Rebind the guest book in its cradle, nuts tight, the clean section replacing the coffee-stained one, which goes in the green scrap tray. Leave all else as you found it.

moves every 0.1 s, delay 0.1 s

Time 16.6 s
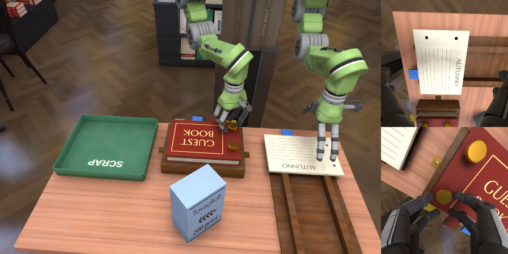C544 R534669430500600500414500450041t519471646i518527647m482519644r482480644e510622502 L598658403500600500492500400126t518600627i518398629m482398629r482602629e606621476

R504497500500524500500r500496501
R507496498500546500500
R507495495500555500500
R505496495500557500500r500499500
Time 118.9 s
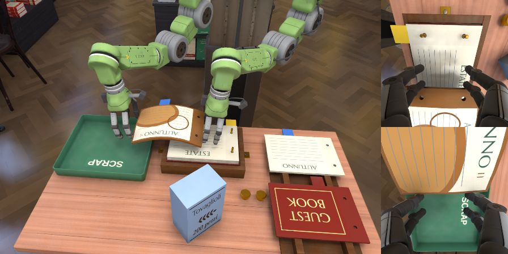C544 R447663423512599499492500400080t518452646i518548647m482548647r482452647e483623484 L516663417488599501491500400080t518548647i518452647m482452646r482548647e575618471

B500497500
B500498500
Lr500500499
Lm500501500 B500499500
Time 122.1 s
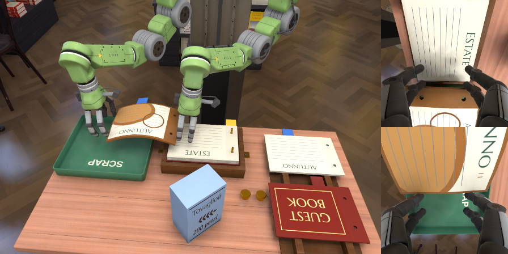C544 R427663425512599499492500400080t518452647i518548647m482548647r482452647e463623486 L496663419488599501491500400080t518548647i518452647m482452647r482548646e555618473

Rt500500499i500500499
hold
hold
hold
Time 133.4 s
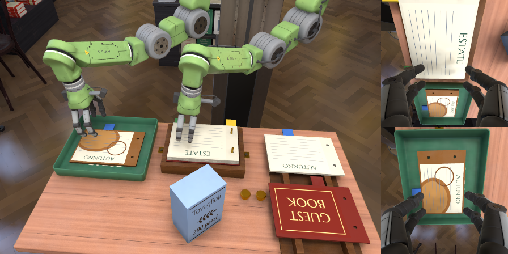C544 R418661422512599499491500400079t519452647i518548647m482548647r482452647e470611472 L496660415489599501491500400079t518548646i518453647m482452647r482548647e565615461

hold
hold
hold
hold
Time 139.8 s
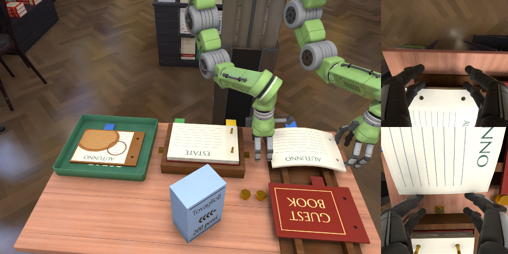C544 R559678409512599499491500400080t518452646i518548647m482548647r482452647e522638478 L630678403488599501492500400079t518548646i518452646m482452646r482548647e614628475

R498494501 L497494501
R496488502 L494488501
R491480502t501499500 L490480502500500500500
R487474503 L485474503
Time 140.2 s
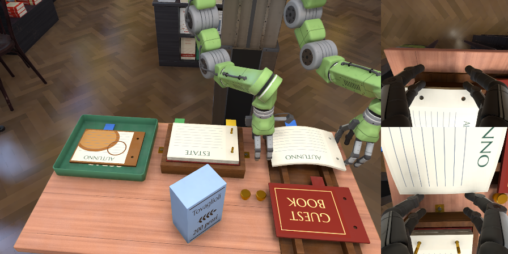C544 R559676409512599499491500400080t518452647i518548647m482548647r482452647e522637478 L629675403488599501492500400079t518548646i518452646m482452647r482548647e614627475

R478474504 L476474503
R468479505 L467479505
R461488506 L461488506
R458496507 L458495506
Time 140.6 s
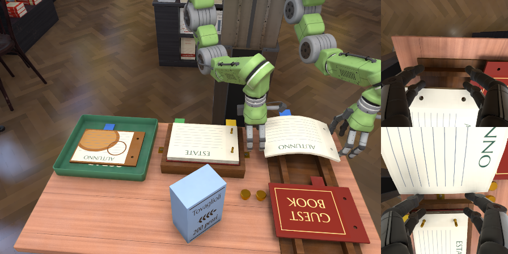C544 R550665411513599498491499400080t519452647i518548647m482548647r482452647e519633479 L619665404488599501491500400079t518548646i518452646m482452647r482548647e611622477

R457500507 L457499507
R457500506 L458500507
R457500506t500500499 L458500506
R457500507 L458500506
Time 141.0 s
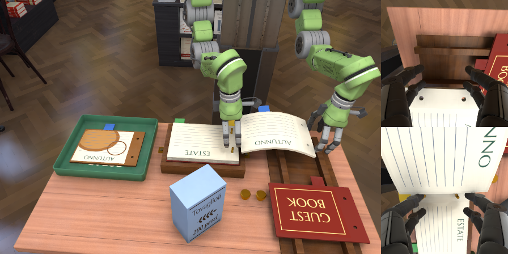C544 R531664413513599499491500400080t519452647i518548647m482548647r482452647e513632485 L601664407489599501491500400079t518548646i518452646m482452647r482548647e608621481

R457501507 L458500507m500499500
R457501507t499499500 L458499507
R458500507 L458499507
R458500507 L458500507
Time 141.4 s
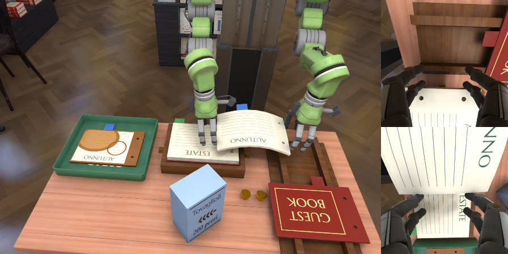C544 R513664416513599499491500400080t519452646i518548647m482548647r482452647e509631489 L582664409489599501491500400079t518548646i518452646m482452647r482548647e605620482

R457501507 L459500506
R457501506 L459500506m500500499
R459501506 L460500506
R462501506 L463500506
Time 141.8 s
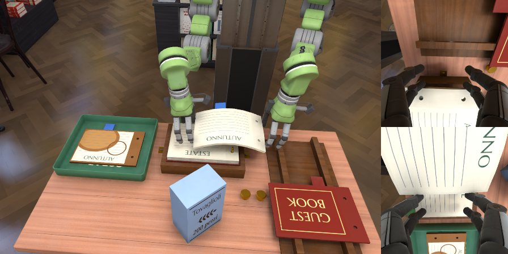C544 R494665419513599499491500400081t518452646i518548647m482548647r482452647e505629489 L564665412489599501491500400079t518548646i518452646m482452647r482548647e602619480

R467502505t501500501 L468501505
R471502504 L473502503
R478502503 L481501502
R486501502 L488501502
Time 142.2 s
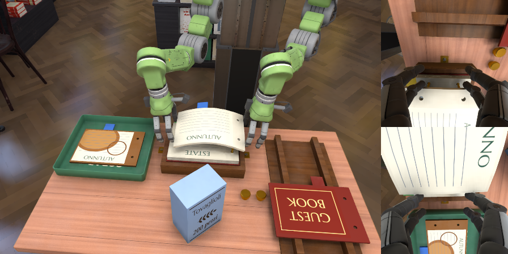C544 R479666420513599499491500400080t518452647i518548647m482548647r482452647e502627488 L549665414488599501491500400079t518548646i518452646m482452646r482548647e597619477

R493500502 L494500502m500500501
hold
L501499501
Rt500500499
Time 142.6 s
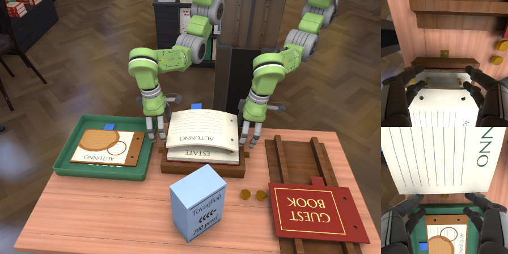C544 R475666421513599499491500400080t519452647i518548647m482548647r482452647e501627487 L545666414488599501491500400079t518548646i518452646m482452647r482548647e596619476

Lm500501500
R501502500 L501501500
R502504500 L501504500
R502507500 L502507500
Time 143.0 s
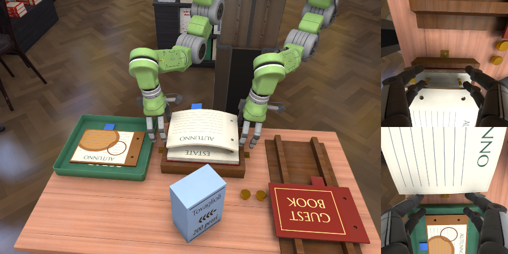C544 R475667421513599499491500400080t518452646i518548647m482548647r482452647e501627487 L545666414488599501491500400079t518548646i518452646m482452647r482548647e596619476

R503509500i500499500e501504501 L503508500
R503510500e502501502 L503508500
R503510500e502501502 L503507500
R503507500 L502505500
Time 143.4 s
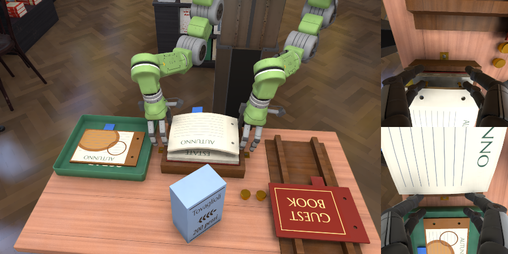C544 R476671420513599499491500400080t518452646i518548647m482548647r482452647e501629488 L546670414488599501491500400079t518548646i518452646m482452647r482548647e596621476

R502504501 L501503501
L501502501
Rt500501501i500501500
hold
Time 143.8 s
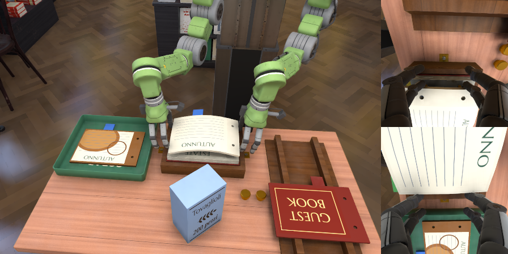C544 R476673420513599499491500400080t518452646i518548647m482548647r482452647e501630488 L547672414488599501491500400079t518548646i518452646m482452647r482548647e597622476

L500499501
hold
R501501501t501500500i500499500 L500500501
R501502501 L501502501
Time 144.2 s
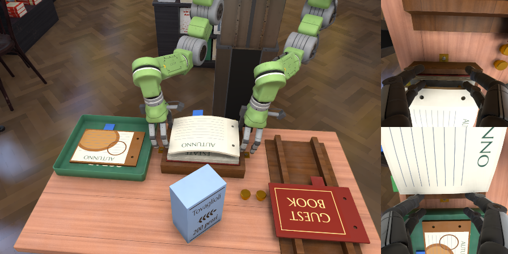C544 R476673420513599499491500400080t518453647i518549647m482548647r482452647e501630488 L547672414488599501491500400079t518548646i518452646m482452647r482548647e597622476

R501502501 L501503501
R501502501t500499499 L500503501
L500503501
R500501501 L500503501
